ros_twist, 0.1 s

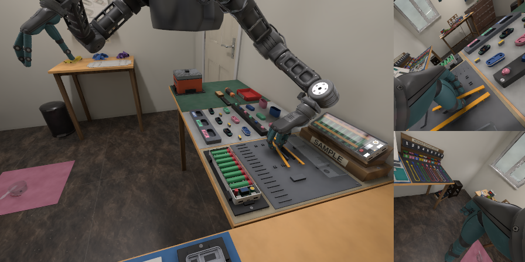R 529 -36 313, 0 0 -100, 100 0 0, 96, tips 15 -12 123, 21 106 124, 4 106 125, -13 107 122. L 57 545 22, 4 -2 -100, -84 54 -4, 14, tips 15 -32 124, 24 -61 125, 6 -61 125, -10 -40 66. Base. Camera 659 715 431, -61 -58 -53, -69 73 0

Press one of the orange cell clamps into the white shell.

right_twist: {linear: {x: 0.000, y: 0.000, z: 0.000}, angular: {x: 0.00, y: 0.00, z: 0.00}}
right_gripper: {position: 0.096}
right_thumb: {thumb_x: 0.000, thumb_y: 0.000, thumb_z: 0.000}
right_index: {index_x: 0.000, index_y: 0.000, index_z: 0.000}
right_middle: {middle_x: 0.000, middle_y: 0.000, middle_z: 0.000}
right_ring: {ring_x: 0.000, ring_y: 0.000, ring_z: 0.000}
left_twist: {linear: {x: -0.009, y: 0.004, z: -0.003}, angular: {x: 0.00, y: 0.00, z: 0.00}}
left_gripper: {position: 0.004}
left_thumb: {thumb_x: 0.001, thumb_y: -0.010, thumb_z: 0.000}
left_index: {index_x: 0.001, index_y: 0.010, index_z: 0.001}
left_middle: {middle_x: 0.000, middle_y: 0.010, middle_z: 0.001}
left_ring: {ring_x: 0.000, ring_y: 0.000, ring_z: 0.000}
cmd_vel: {linear: {x: 0.000, y: 0.000}, angular: {z: 0.00}}
